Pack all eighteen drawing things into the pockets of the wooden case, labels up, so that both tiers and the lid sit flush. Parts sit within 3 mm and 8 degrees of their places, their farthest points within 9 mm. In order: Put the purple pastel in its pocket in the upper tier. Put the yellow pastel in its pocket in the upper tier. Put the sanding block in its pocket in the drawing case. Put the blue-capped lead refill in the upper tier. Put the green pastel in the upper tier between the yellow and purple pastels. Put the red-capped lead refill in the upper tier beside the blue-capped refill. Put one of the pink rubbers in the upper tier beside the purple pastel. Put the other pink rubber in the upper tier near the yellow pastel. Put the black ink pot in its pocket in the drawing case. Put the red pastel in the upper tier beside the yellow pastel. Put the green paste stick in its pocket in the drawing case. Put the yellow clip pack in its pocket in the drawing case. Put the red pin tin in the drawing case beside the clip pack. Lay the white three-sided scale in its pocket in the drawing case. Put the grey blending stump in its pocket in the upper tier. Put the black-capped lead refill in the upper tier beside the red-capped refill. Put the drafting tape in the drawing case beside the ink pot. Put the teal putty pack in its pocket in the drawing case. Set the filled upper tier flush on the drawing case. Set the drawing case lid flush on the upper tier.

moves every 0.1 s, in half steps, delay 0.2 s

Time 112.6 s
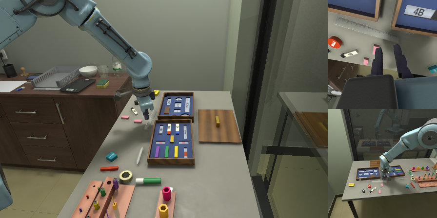C530 R473610432501600506523506403021e423502398

R472506522496522500500
R483506515498508501500
R494504505
hold
hold
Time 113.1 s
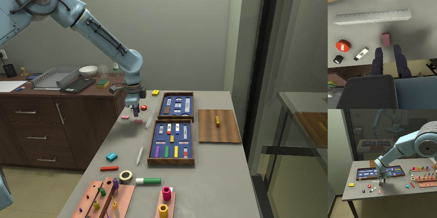C530 R465610438501600500492500400021e414504408

R502518499500502500500
R501536497503506501500
R502542499
R500534500
R498520501
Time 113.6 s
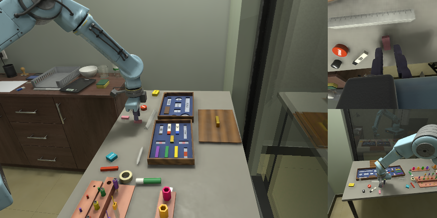C530 R465616438500600501490501401021e415506408

hold
R500500500
R500500500500500500490
R500500500
hold
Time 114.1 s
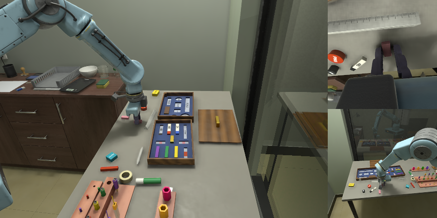C530 R465619438500600501490501401021e417509409

hold
R500500500500500500495
R500500500500500500495
R500498500
R500486500
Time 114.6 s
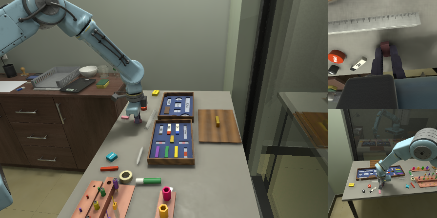C530 R465619438500600501490501401014e417509409

R501472497
R510460484
R522458466
R535466442500498500500
R543480425
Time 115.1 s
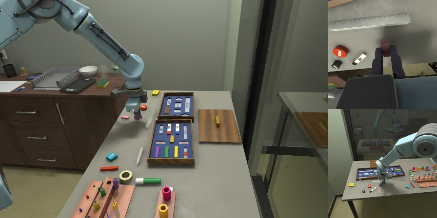C530 R467613435500600501490501401014e416506407

R548490418498498501500
R550498417
R550500417500498500500
R550502417
R543508427500498500500
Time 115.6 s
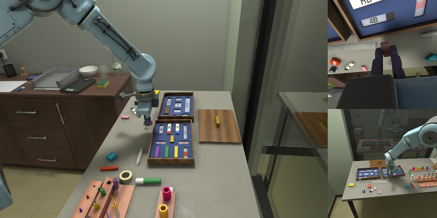C530 R479609414500600500492500400014e424500396

R535518442
R522524466
R508524488
R501516497
hold
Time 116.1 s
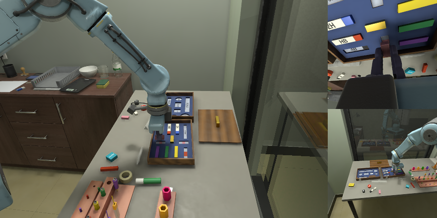C530 R488613399500600501493501400014e434503385

R500500500
hold
hold
R500504500
R501508502
R501510502
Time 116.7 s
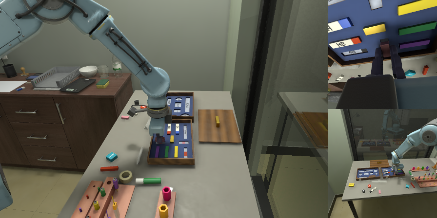C530 R489614399500600501493501400014e435504385

R500508500500498500500
R500508500
R502506499
R500504500
hold
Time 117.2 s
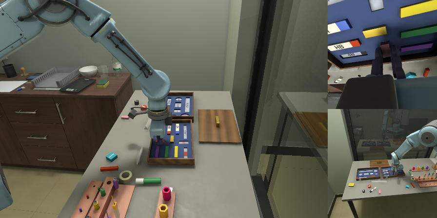C530 R489616399500600501494501400014e435506385

hold
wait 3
R500500500500500500510
R500500500500500500505
hold
R499488503
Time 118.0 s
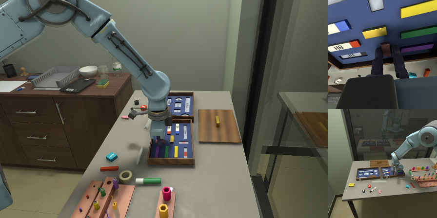C530 R489617399500600501494501400023e436506386

R496476506
R483470521
R468472541500502500500
R454480559
R444490570500502500503
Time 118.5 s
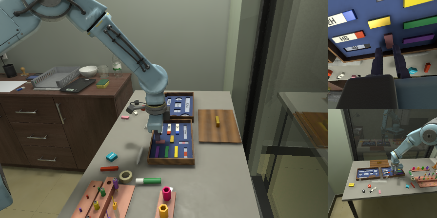C530 R486612403500600501493501400019e433503386

R440496576
R439498579500502500500
R441500578
R440500576500502500500
R439500577
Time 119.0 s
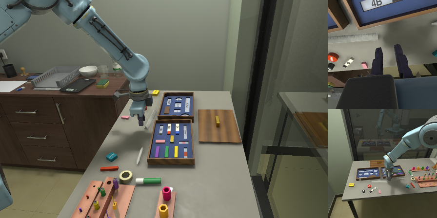C530 R470609423500600501491501400022e421499398

R440500576500502500500
R446500569
R456500558
R468504541
R480508524
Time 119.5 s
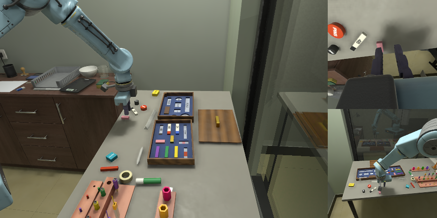C530 R455609443500600501490501401022e408500410

R490504511
R497502503
hold
hold
R501502497500508500500
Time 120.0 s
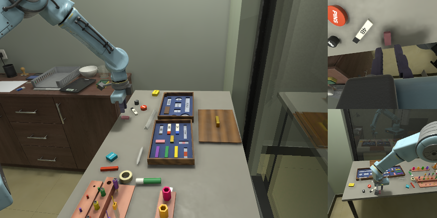C530 R451610447500600501490501401022e405502413

R501510497500514500500
R501526497500514500500
R501540497500512500500
R501536497
R499524498
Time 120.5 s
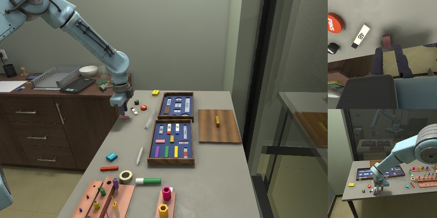C530 R451614447500600501481501402022e405504414

R500512500
R500506500
hold
R500500500500500500488
hold
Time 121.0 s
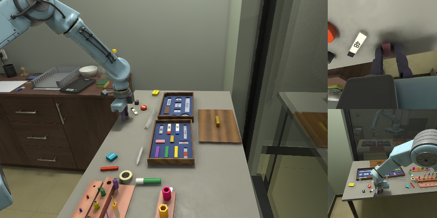C530 R451619447500600501479501402022e406508416

hold
hold
R500498500
R500486500500500500495
R503470497
R518458483
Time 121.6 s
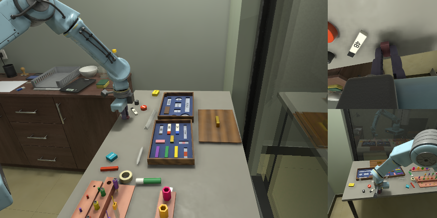C530 R451619447500600501479501402015e406508416

R538454467500498500500
R559466451501496502500
R573482438501494502500
R580494430500494500500
R580498430500494500500
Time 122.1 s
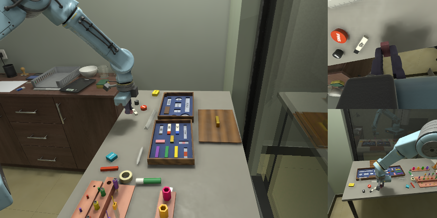C530 R459609440500600501481501402014e410501409

R581502432500494500500
R582502429500494500500
R580502430500494500500
R580500430500494500500
R579502433500496500500
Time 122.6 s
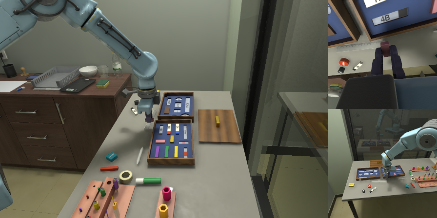C530 R481609421499600501487501401014e425504397

R579504433499496498500
R573510438499496498500
R558516449500496500500
R537522470
R517524485
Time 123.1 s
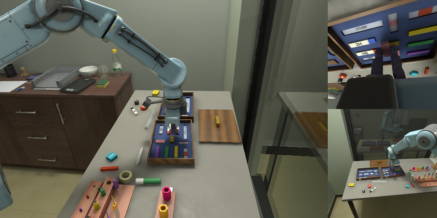C530 R503610402500600500491500400014e439512384

R506516495
hold
hold
hold
R501502502
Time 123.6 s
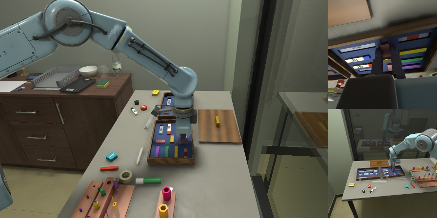C530 R508614398500600501492501400014e443517381

R503504501499498498500
R503504501
R502504499
R500506500
R500508500
R500508500
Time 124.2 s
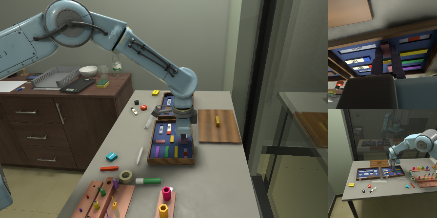C530 R509615398500600500493500400014e443518382

R500506500
hold
hold
R500492500
R498484501
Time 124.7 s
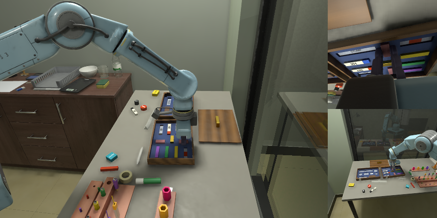C530 R509617398500600500493500400014e444519382

R492488502
R486498502
R490504502
R496506502
R502506499
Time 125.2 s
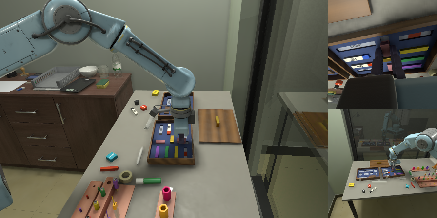C530 R507615398500600500493500400014e443516382

hold
R502502499
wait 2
R502504499
hold
R500502500
R500494500
R500486500501502502500
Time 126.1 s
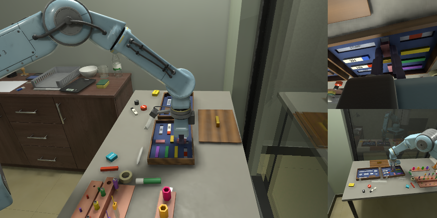C530 R507616398500600500493500400014e443517382

R504484500502500514500
R508492498502500523500
R506502499501500517500
R501502502501500506500
hold
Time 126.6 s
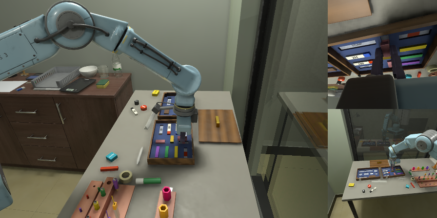C530 R508613398491600501493500400014e445520380

hold
R502502499500500504500
R502504499502500508500
R501506497
R499504498
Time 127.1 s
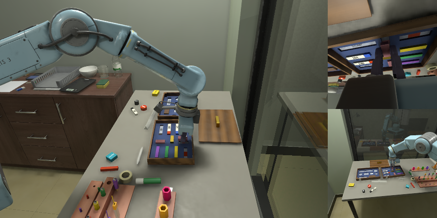C530 R508613398488599501493500400014e446523379

R500506500
R500510500498500501500
R503508501
R504504500499500498500
R504502500501500493500
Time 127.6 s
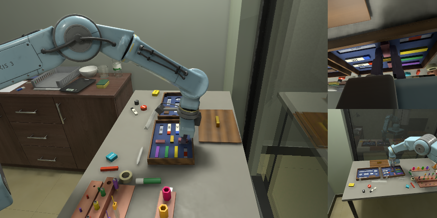C530 R508615398485599502493501400014e447525379

R500502500500500487500
R498502501500500485500
R498502501498500486500
hold
hold
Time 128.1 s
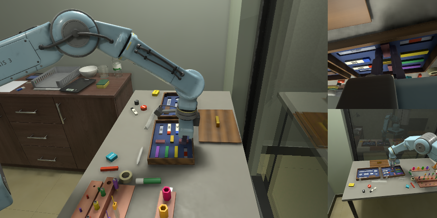C530 R509616398492600501493501400014e446522380

R500502500
hold
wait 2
R500502500500500500510
R500502500500500500505
hold
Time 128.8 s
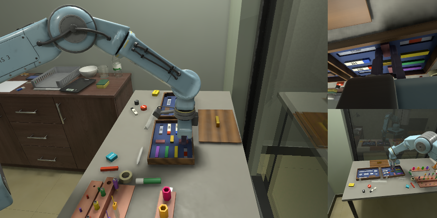C530 R508616398496600501493500400014e445521381

hold
R498492501
R498478505
R490468520
R474468543
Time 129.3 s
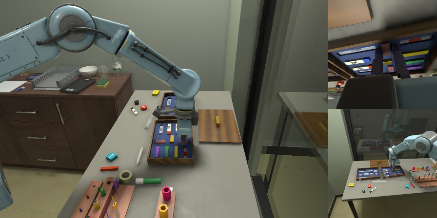C530 R508615398496600501493500400019e445520381

R459476568499500498500
R451486584
R445494591501500497509
R445498591
R444500594
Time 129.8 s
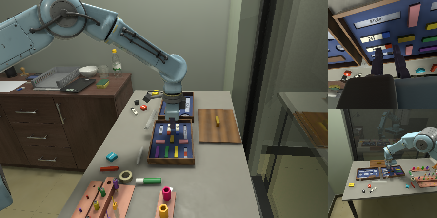C530 R499609414497600500493500400020e438514389

R445500596499500498500
R443500592
R443500592
R446500593
R444500594501500497500
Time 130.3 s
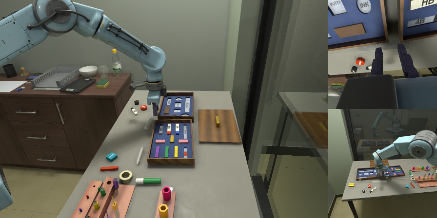C530 R484609438498600500493500400028e426514403

R445500591
R444500594
R448500588
R455500578
R465502562
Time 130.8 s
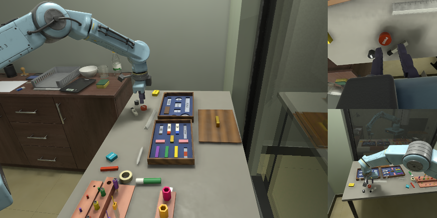C530 R468609466500600501492501400028e415520416

R475508540
R486506522
hold
R501500502499500498500
hold
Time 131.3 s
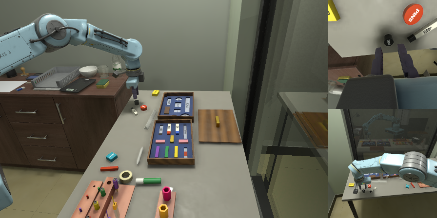C530 R460610478500600501493501400028e410528422

hold
R500520496
R499540494501500502500
R498544496
R500534500
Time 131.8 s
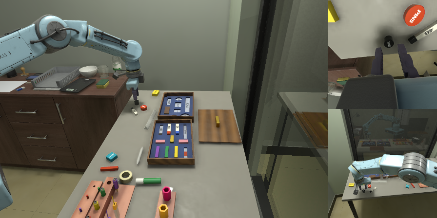C530 R460613478500600500493500400028e410529422

R498520501
R500508500500500500488
hold
hold
hold
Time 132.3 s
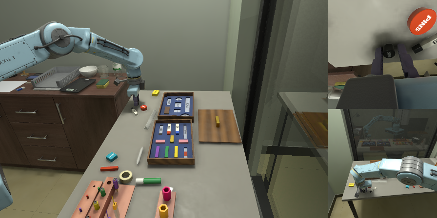C530 R460619477499600501492501400026e411534422

R500498500
R500486500502500499493
R503474497500498500504
R514462487500488500500
R531462472500478500500
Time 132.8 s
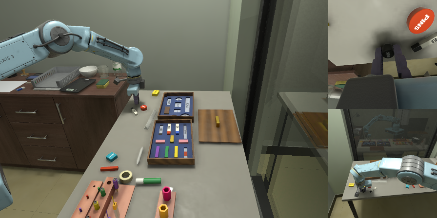C530 R460618477500600501492501400021e411533422

R548468456500468500500
R560482444500460500500
R565492441500458500500
R567498440500456500500
R567500440500456500500
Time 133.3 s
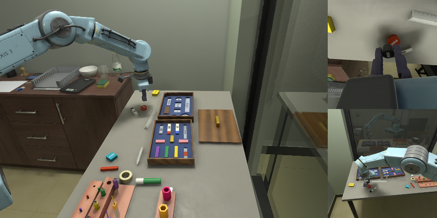C530 R472609467500600501521501402021e417525416

R566502439500456500500
R565502439500456500500
R565506441500458500500
R560510448500466500500
R548516456500474500500
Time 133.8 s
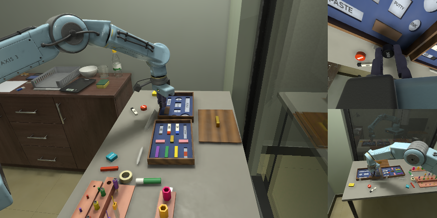C530 R490609450499600501559501419021e430527405

R529522473500484500500
R514524487
R505516496
hold
hold
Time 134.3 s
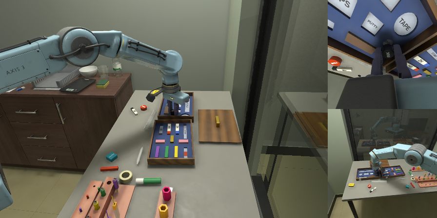C530 R499614442499600501572501430021e437534398

R501500502
R503502503499500498500
R503504501
R500506500
R500508500
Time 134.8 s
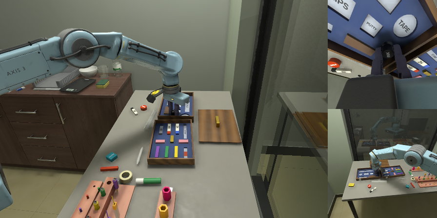C530 R500615442500600500572500430021e438535398

R500512500
R500510500
R500508500
hold
hold
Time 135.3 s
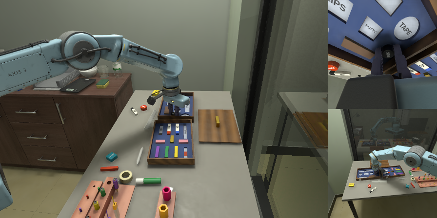C530 R500617442500600500572500430021e438536398

R500502500500500500510
R500502500500500500506
hold
hold
R500494500
R500478500
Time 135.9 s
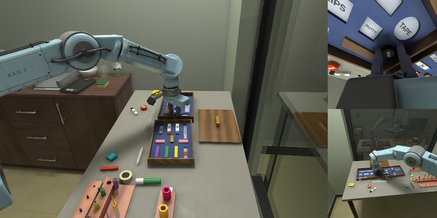C530 R500617442500600501572500430027e438537398

R496458495500502500500
R490442487500504500500
R478446472500510500500e479418497
R465470452500516500500e477410489
R457492441500520500490e478416481
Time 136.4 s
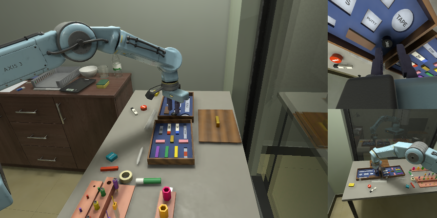C530 R499609441500600501571500429027e437528398

R449498429500524500500
R439500420500528500500
R436500413499530503500
R435500411499530503500
R436500413498530501500
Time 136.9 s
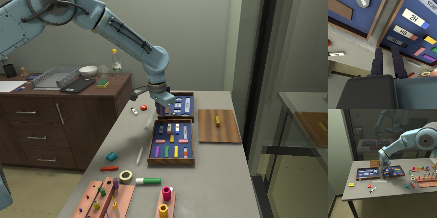C530 R486606424501600501555500416017e430505393

R433500412500530500500
R436500413500530500500
R436500413498532501500
R434502414498530501500
R435502416501530502500
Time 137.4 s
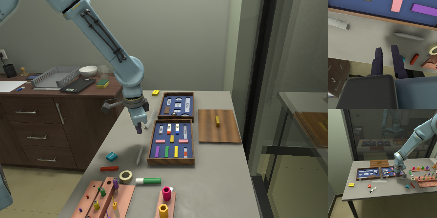C530 R469606399501600501528501404017e424488384

R441506419501528502500
R448512429498522501500
R462520451498514501500
R479524474
R492520488
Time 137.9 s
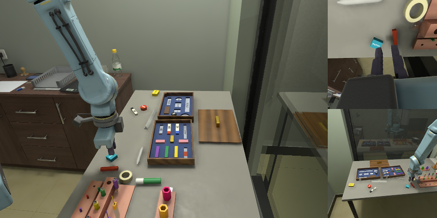C530 R453607379500600501503501400017e423481372

hold
hold
hold
R504518498500496500500
R505536496500492500500
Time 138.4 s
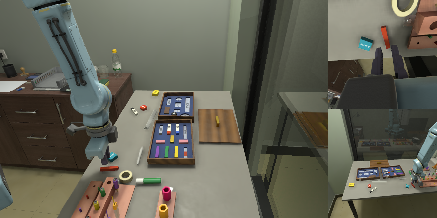C530 R449611373500600501499501400017e426482370

R505540496
R502532499
R500518500
R500506500500500500491
hold
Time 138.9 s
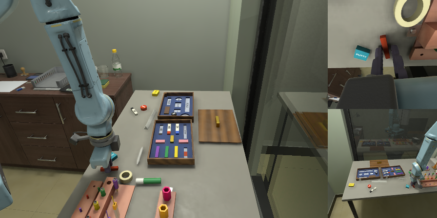C530 R450619373500600500503500400017e432489369

R500502500
hold
R500500500
R501488502500500500497
R503474501500502500500
R517462503500516500500
